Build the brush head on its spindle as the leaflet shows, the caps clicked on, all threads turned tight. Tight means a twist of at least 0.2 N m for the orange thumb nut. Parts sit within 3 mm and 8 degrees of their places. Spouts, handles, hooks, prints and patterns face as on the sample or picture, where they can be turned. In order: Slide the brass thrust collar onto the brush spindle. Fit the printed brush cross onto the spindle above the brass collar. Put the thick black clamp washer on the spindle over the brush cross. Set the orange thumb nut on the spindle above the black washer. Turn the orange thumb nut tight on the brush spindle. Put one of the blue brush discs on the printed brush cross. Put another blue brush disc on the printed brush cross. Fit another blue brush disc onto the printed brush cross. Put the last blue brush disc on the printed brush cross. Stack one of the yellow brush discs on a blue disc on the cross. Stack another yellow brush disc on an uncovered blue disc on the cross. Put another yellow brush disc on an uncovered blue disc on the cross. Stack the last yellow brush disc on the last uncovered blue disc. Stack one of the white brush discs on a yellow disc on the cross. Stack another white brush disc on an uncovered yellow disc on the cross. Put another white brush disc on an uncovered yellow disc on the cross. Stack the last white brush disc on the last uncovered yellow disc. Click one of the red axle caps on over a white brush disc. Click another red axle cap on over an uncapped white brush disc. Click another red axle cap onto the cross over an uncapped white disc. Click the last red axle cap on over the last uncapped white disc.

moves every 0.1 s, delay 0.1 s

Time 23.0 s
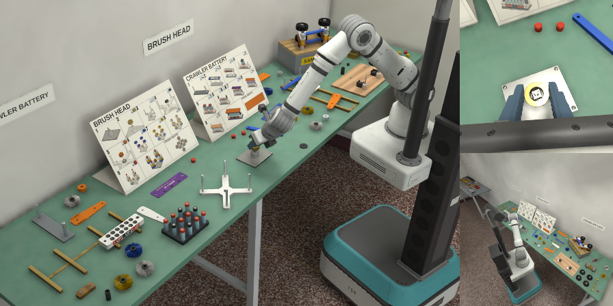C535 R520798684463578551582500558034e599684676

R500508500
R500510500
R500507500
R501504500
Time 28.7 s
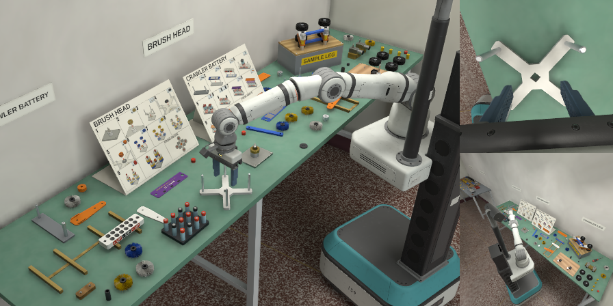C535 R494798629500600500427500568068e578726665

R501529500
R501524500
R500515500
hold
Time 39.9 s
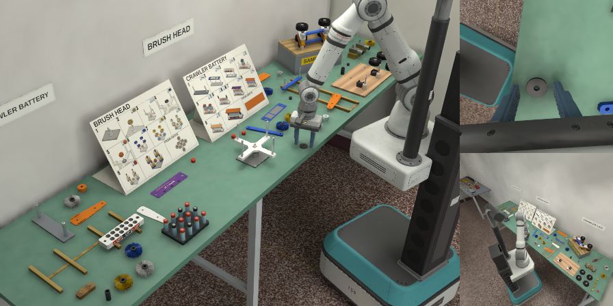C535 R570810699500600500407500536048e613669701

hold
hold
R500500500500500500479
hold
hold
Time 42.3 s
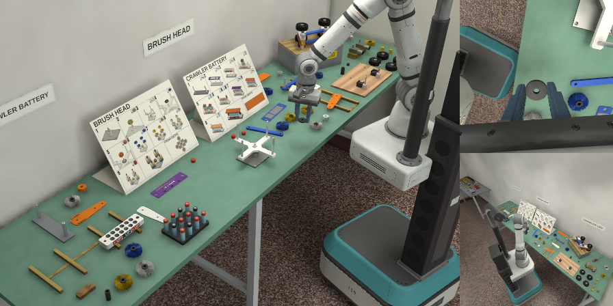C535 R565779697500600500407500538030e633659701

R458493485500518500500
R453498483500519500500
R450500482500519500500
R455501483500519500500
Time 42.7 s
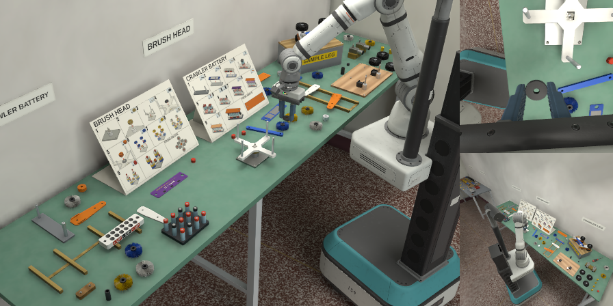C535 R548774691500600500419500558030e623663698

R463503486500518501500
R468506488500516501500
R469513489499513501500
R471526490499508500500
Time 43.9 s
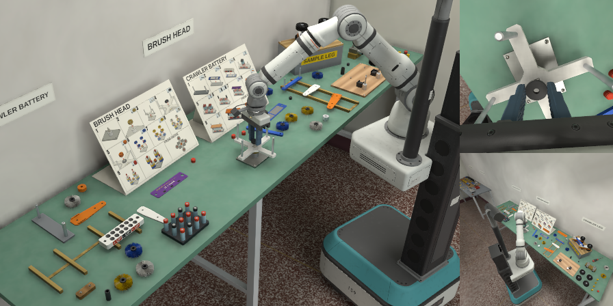C535 R521793682500600499442501581030e597683693

hold
R500503500
R500507500
R500509500
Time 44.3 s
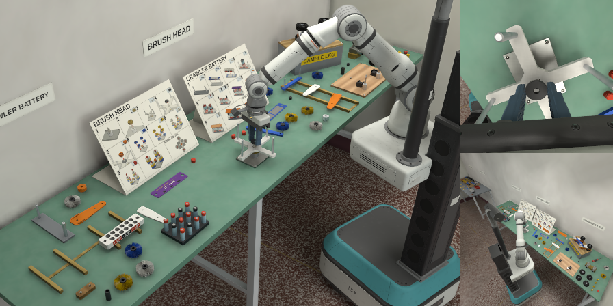C535 R521794682500600499442501581030e596683693

R500507500
R501506500
R501505500
R500503500
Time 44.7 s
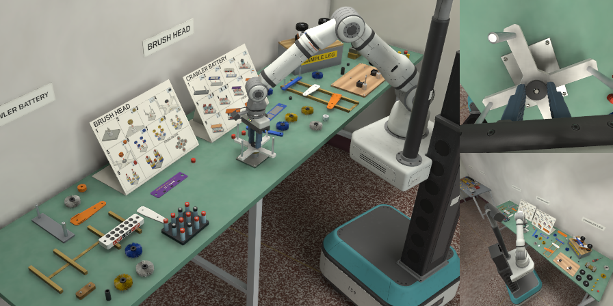C535 R521797682500600499442501581030e595684693

hold
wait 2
R500501500
R500502500
R500502500
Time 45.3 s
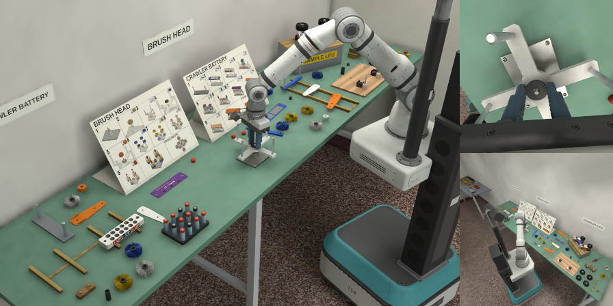C535 R521798682500600499442501581030e595684693

hold
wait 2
R500500500500500500513
R500497500
R500484500
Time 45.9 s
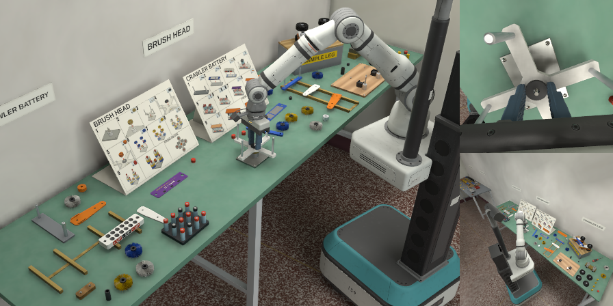C535 R521798682500600499442501581030e594685693

R501467501
R507454505
R513450509
R522456516500496500500
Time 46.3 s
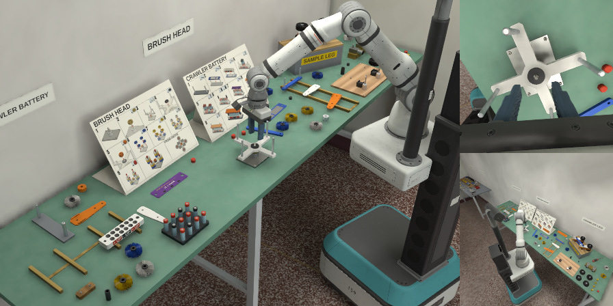C535 R523784683500600499442500581043e600680694

R530466522499492499500
R537478527497488499500
R540486529496485498503
R543491531496485498500
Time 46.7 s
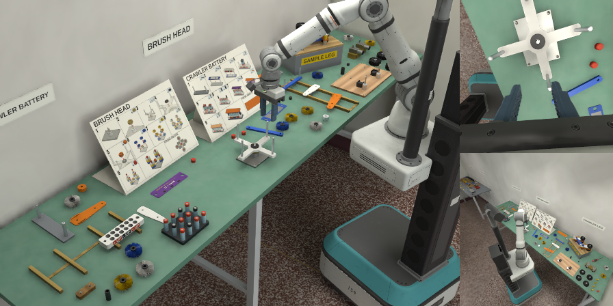C535 R536772692501600497432503573043e613669698

R545493533497486498500
R547494534497487498500
R547496534497486498500
R547499534497486498500
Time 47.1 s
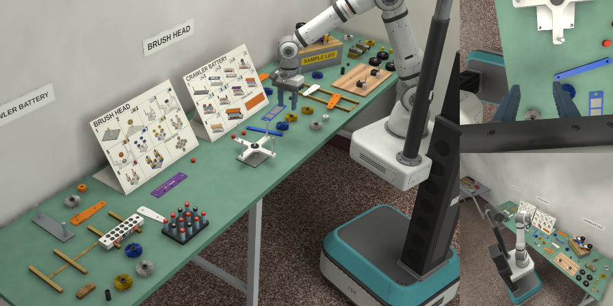C535 R555769705504600492419508558046e628661704

R547502534497487498500
R547505534497487498500
R546507534498486498500
R546510534498486498500
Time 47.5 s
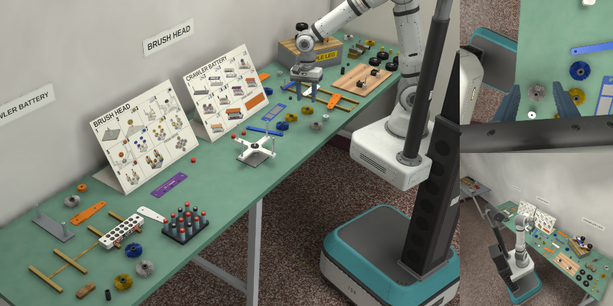C535 R574771718507599488409512541046e640657708

R546513534497487499500
R545515534497487499500
R545516533498487498500
R545516533498486498500
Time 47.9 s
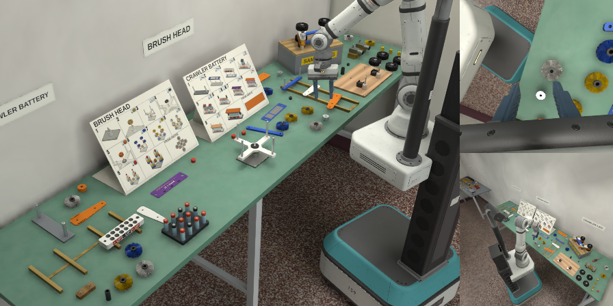C535 R593776732511598486404514523046e647656711

R544516533498487498500
R537514528498489498500
R528511522499492498500
R516506513499495499500
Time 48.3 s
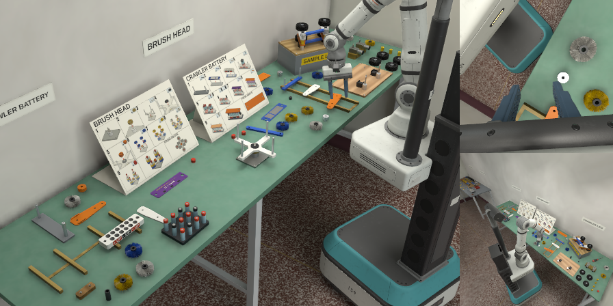C535 R609782743515598484402516506046e649656715

hold
hold
hold
R500500500
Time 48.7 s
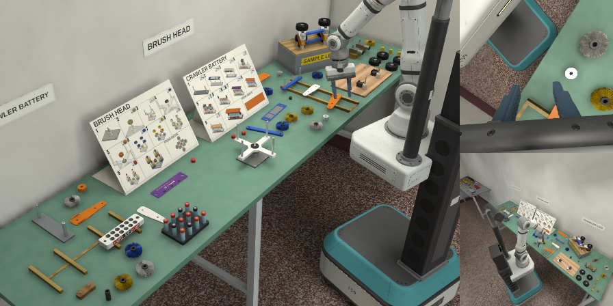C535 R612783745516597484401517503046e649656717

hold
B500500504
B499500510
B498500520
R500500499 B497500531
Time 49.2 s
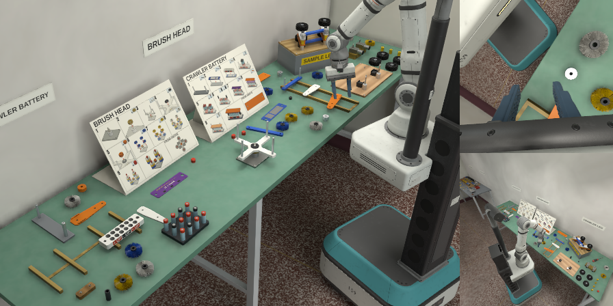C535 R612783745517597484401517502046e649656717

B497500541
B496500551
B495500561
B495501570
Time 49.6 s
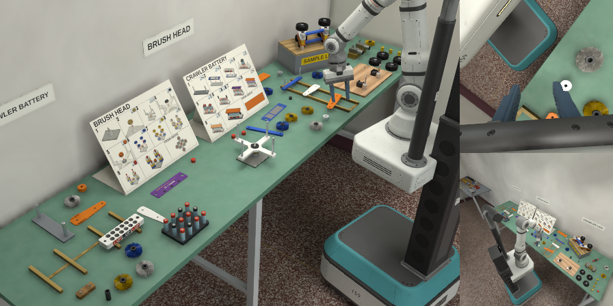C535 R609783738518597486402517494046e648656714

R499500499 B494501579
B494501588
R500500500500499500500 B493502597
B494502605
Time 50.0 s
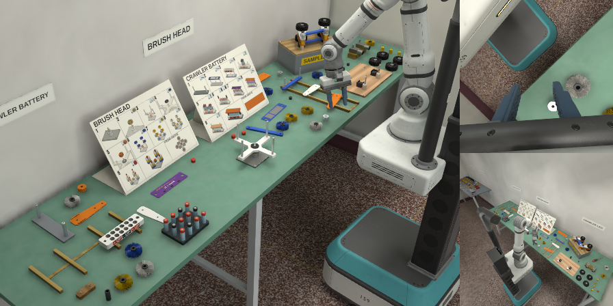C535 R605783726520597488404517480046e647656708

R499500500 B493502612
B493503618
B494505621
R498501499 B492504624
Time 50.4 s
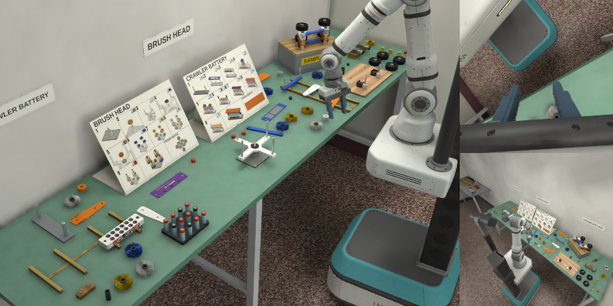C535 R601783707521597493411517458046e647656700

R501500500 B489502624
B490506622
B490507623
B487503624
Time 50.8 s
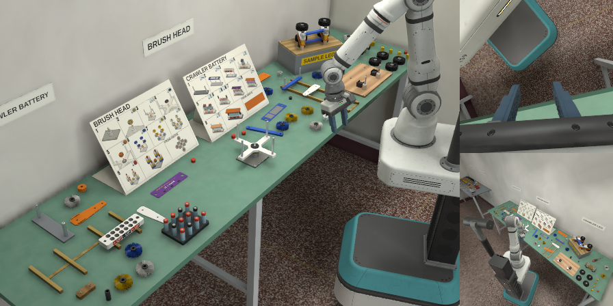C535 R600784685523597499424518437046e647656690

B491508622
B492508622
B491505621
B497510614
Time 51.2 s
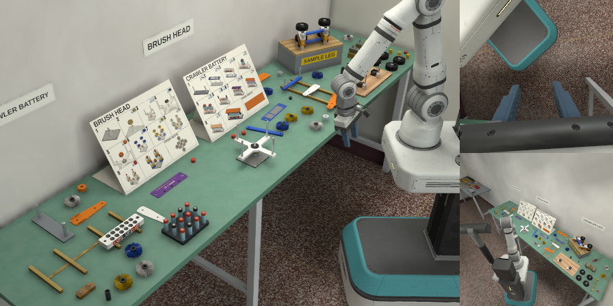C535 R609783666523597505443517420046e652656681

B498509603
B494503588
B495507586
B495508584
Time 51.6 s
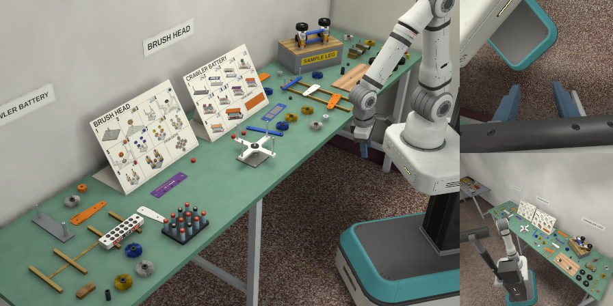C535 R618783648520597509462516409046e657656672

B494505580
B496508574
B496508565
R499500501 B496507556
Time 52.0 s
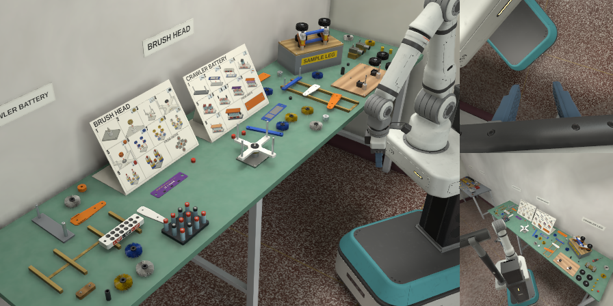C535 R626783636519597513477517404046e661656667

R500499503 B496508547
B497508537
B497508528
hold
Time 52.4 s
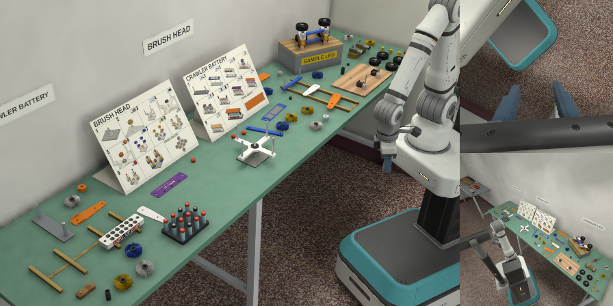C535 R631783632518597514486517403046e664656665

R499501499500501500500
R499500502
hold
hold
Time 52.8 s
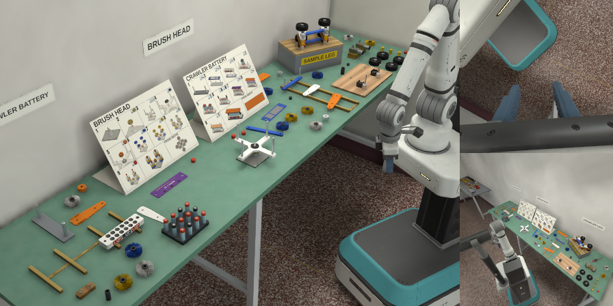C535 R632783631517597514486517402046e664656664

B500500500
B503500502
B511500506
B521500512
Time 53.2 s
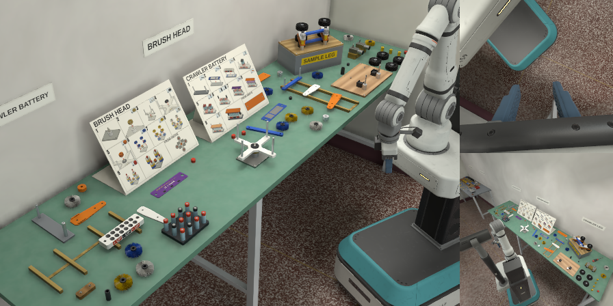C535 R630783630517597515487517402046e663656664

B533500515
B541500517
B546499522
B546499523
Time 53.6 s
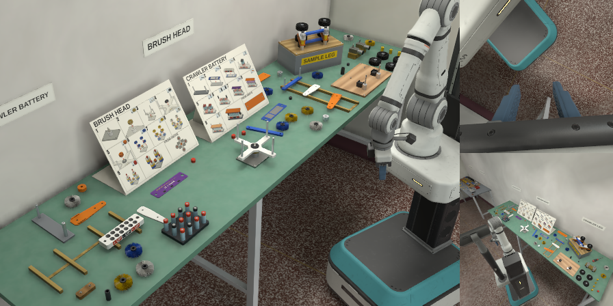C535 R621783619517597515492517402046e654656656

B542500524
B534500522
B523500514
hold
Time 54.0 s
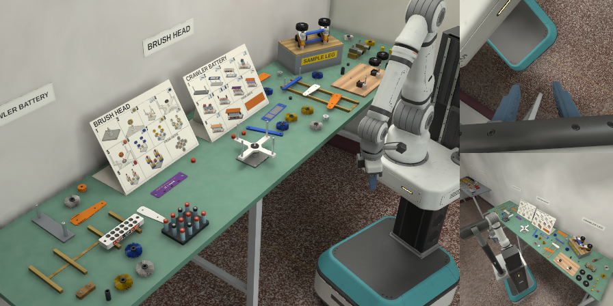C535 R611783607516597517498517402046e641656645

B505502501
B507502501
B513502503
B518501504
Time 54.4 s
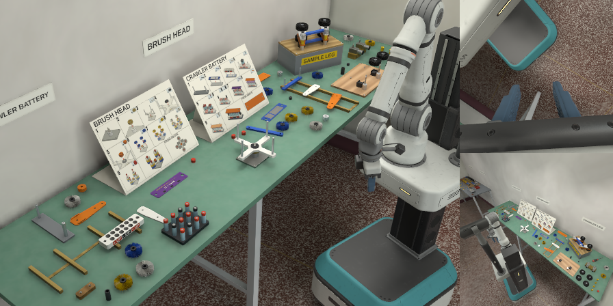C535 R609783605515597516498517401046e638656643

B524501506
B529501506
B534501507
B539501507
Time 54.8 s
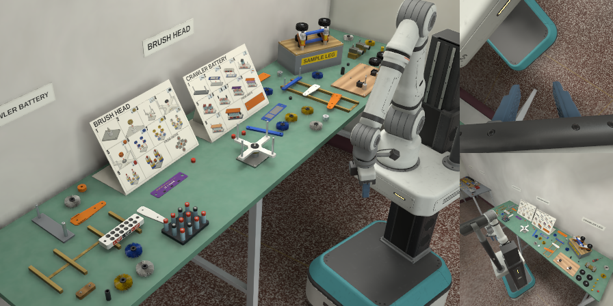C535 R603783597515597517501517401046e631656636

B544501509
B547501511
B550501513
B554501515
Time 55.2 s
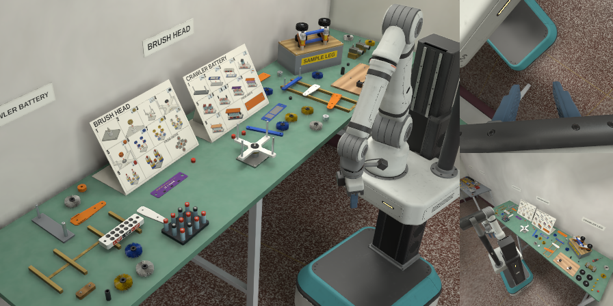C535 R591783585515597517504517402046e618656625

B556501517
B558501518
B559502519
B560502519
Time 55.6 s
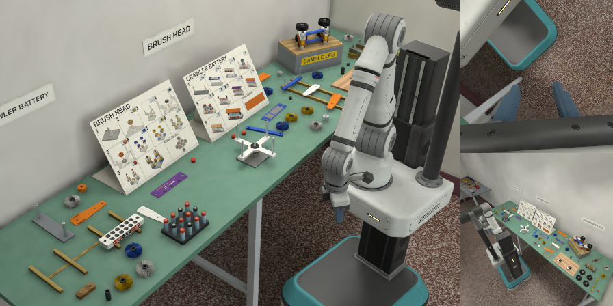C535 R576783568514597518509517402046e602656609

B560502519
B561502518
B560502517
B558502516
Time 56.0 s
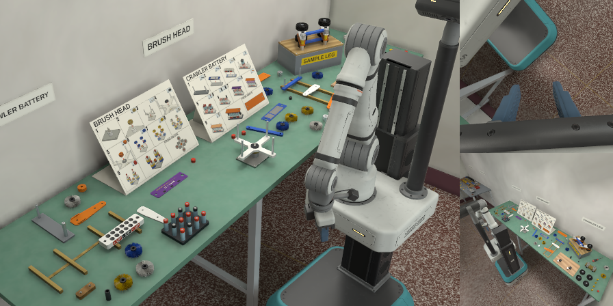C535 R562783548513597519514517402046e586656591

B555502515
B553502514
B550503513
B547503513
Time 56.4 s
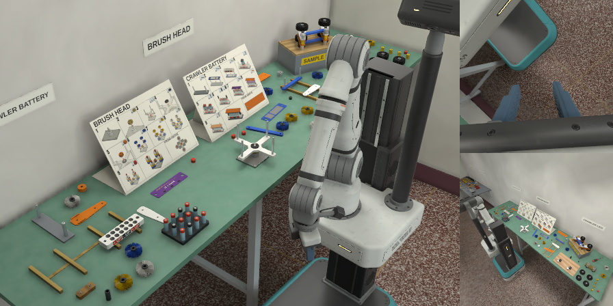C535 R549783530512597519519517403046e571656574

B543503510
B540503508
B535503506
B530503504
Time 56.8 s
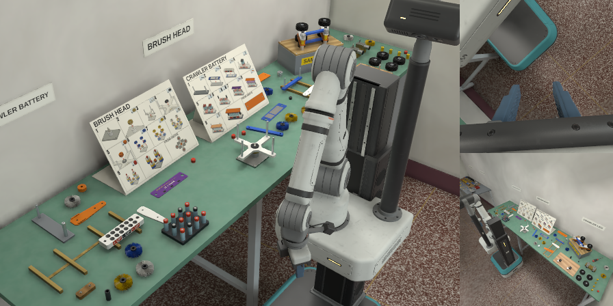C535 R541783515511597520523517404046e560656560

B524503501
B519504499
B514504499
B508504499
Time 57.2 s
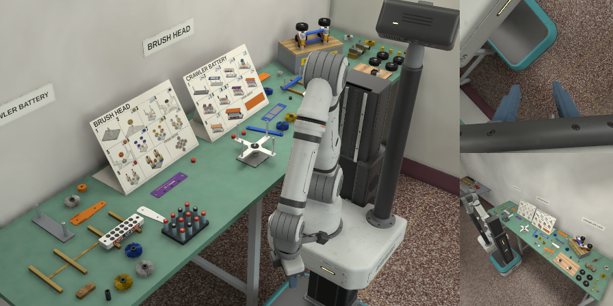C535 R536783507511597520524517405046e554656551

hold
hold
hold
hold
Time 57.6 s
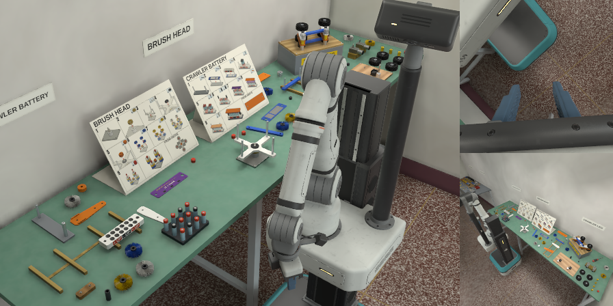C535 R535783506511597520524517405046e552656549

R497498496495502498500 B500500500
R493495493490504496500
R486492491488507495500
R482490492490510495500
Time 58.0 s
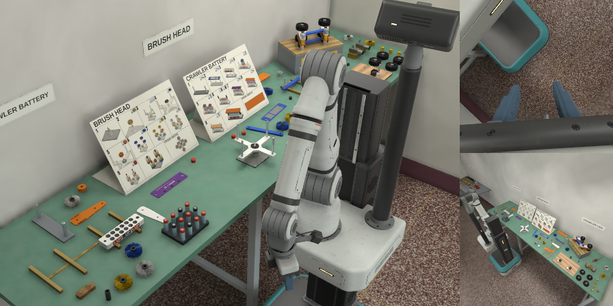C535 R533782504515598511521508403046e552655552

R479490498494515496500
R478491507498519497500
R480493515500520498500
R481495519500520499500
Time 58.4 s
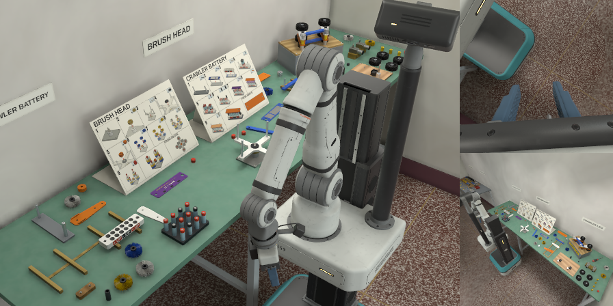C535 R525778505521598499499499400046e551655556

R482496520500520499500
R481495518500520499500
R480495517500520499500
R479495516500520499500
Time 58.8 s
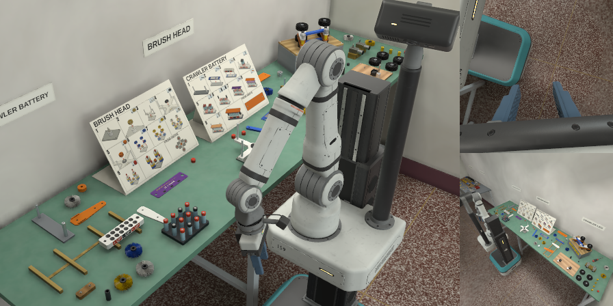C535 R517776512522597493471499404046e552654561

R480494517500520499500
R480495517500520499500
R480496518500520499500
R480496518499521499500
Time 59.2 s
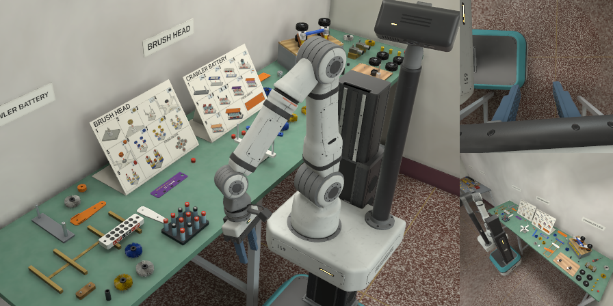C535 R509774519521597486445500416046e553654564

R480496518499521499500
R480496518500520500500
R480496518500520500500
R480496518499520500500
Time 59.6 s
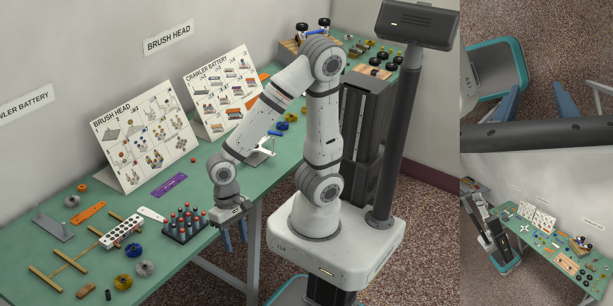C535 R501773527517596479423500436046e553654567

R479497518499520499500
R478497517499520499500
R479497517499520500500
R479497518499520500500
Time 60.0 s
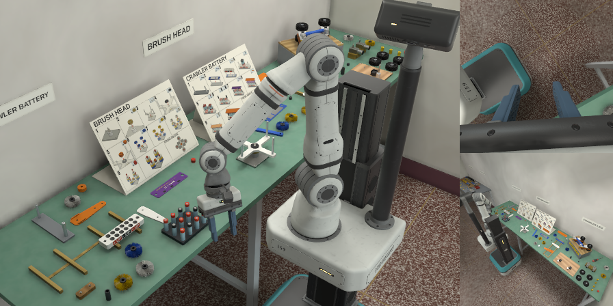C535 R492771534511596473408500461046e552654568

R479497519499520500500
R478498518499520500500
R479498519499520500500
R479498519499520500500
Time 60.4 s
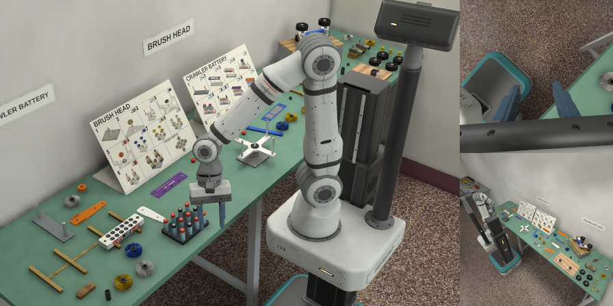C535 R484770542503595470401499488046e551654569

R478498519499520500500
R478498518499520500500
R478499519499520500500
R478499519499521501500
